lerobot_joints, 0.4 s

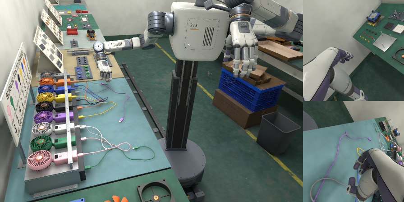R joints -57 3 80 94 94 -93 -121, -65 -534 70, 13 -16 -98, 80 61 1, 11, tips 17 29 106, 18 65 108, 6 44 74, -10 40 66, -21 39 60. L joints 104 12 -74 81 66 -96 64, 607 -16 497, 0 0 -100, -100 0 0, 96, tips 15 12 123, 21 -106 124, 4 -106 125, -13 -107 122, -28 -104 102. Torso joints 792. Base. Camera 1285 -321 791, -84 6 -54, 4 100 5
{"right_j1.pos": -56.6, "right_j2.pos": 2.9, "right_j3.pos": 79.5, "right_j4.pos": 93.7, "right_j5.pos": 94.3, "right_j6.pos": -92.6, "right_j7.pos": -120.8, "right_grip.pos": 11, "right_thumb_x.pos": 17.1, "right_thumb_y.pos": 28.6, "right_thumb_z.pos": 106.3, "right_index_x.pos": 17.7, "right_index_y.pos": 65.2, "right_index_z.pos": 107.9, "right_middle_x.pos": 6.4, "right_middle_y.pos": 43.7, "right_middle_z.pos": 74.4, "right_ring_x.pos": -9.9, "right_ring_y.pos": 40.4, "right_ring_z.pos": 66.0, "right_little_x.pos": -21.4, "right_little_y.pos": 39.0, "right_little_z.pos": 59.8, "left_j1.pos": 103.6, "left_j2.pos": 12.3, "left_j3.pos": -73.8, "left_j4.pos": 81.2, "left_j5.pos": 65.7, "left_j6.pos": -96.5, "left_j7.pos": 64.3, "left_grip.pos": 100, "left_thumb_x.pos": 15.1, "left_thumb_y.pos": 12.0, "left_thumb_z.pos": 123.1, "left_index_x.pos": 21.1, "left_index_y.pos": -105.7, "left_index_z.pos": 124.2, "left_middle_x.pos": 4.0, "left_middle_y.pos": -106.2, "left_middle_z.pos": 125.3, "left_ring_x.pos": -12.5, "left_ring_y.pos": -106.9, "left_ring_z.pos": 121.6, "left_little_x.pos": -28.1, "left_little_y.pos": -104.4, "left_little_z.pos": 102.2, "t1.pos": 792.1, "forward.pos": 0.0, "left.pos": 0.0, "turn_left.pos": 0.0}

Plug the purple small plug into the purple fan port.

{"right_j1.pos": -56.0, "right_j2.pos": 3.5, "right_j3.pos": 86.9, "right_j4.pos": 82.7, "right_j5.pos": 94.6, "right_j6.pos": -89.7, "right_j7.pos": -116.7, "right_grip.pos": 11, "right_thumb_x.pos": 17.1, "right_thumb_y.pos": 28.5, "right_thumb_z.pos": 106.3, "right_index_x.pos": 17.7, "right_index_y.pos": 65.4, "right_index_z.pos": 107.9, "right_middle_x.pos": 6.4, "right_middle_y.pos": 43.7, "right_middle_z.pos": 74.6, "right_ring_x.pos": -9.9, "right_ring_y.pos": 40.4, "right_ring_z.pos": 66.0, "right_little_x.pos": -21.4, "right_little_y.pos": 39.2, "right_little_z.pos": 59.9, "left_j1.pos": 103.6, "left_j2.pos": 12.3, "left_j3.pos": -73.8, "left_j4.pos": 81.2, "left_j5.pos": 65.7, "left_j6.pos": -96.5, "left_j7.pos": 64.3, "left_grip.pos": 100, "left_thumb_x.pos": 15.1, "left_thumb_y.pos": 12.0, "left_thumb_z.pos": 123.1, "left_index_x.pos": 21.1, "left_index_y.pos": -105.7, "left_index_z.pos": 124.2, "left_middle_x.pos": 4.0, "left_middle_y.pos": -106.2, "left_middle_z.pos": 125.3, "left_ring_x.pos": -12.5, "left_ring_y.pos": -106.9, "left_ring_z.pos": 121.6, "left_little_x.pos": -28.1, "left_little_y.pos": -104.4, "left_little_z.pos": 102.2, "t1.pos": 792.2, "forward.pos": 0.0, "left.pos": 0.0, "turn_left.pos": 0.0}
